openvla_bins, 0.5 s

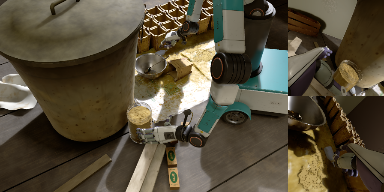R 164 -298 1864, 3 55 83, -94 -28 22, 0, tips 33 78 94, 29 111 116, 6 29 74, -8 26 69, -19 28 64. L 41 115 1272, -37 -29 88, 90 -34 27, 93, tips 15 32 109, 21 -125 104, 4 -126 109, -13 -126 105, -30 -120 82. Camera 1204, -4 -69 -72

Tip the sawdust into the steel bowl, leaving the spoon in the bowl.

123 138 154 134 119 139 0 128 128 128 128 128 128 128 128 128 128 128 128 128 128 128 129 128 128 128 128 128 255 128 128 128 128 128 128 128 128 128 128 128 128 128 128 128
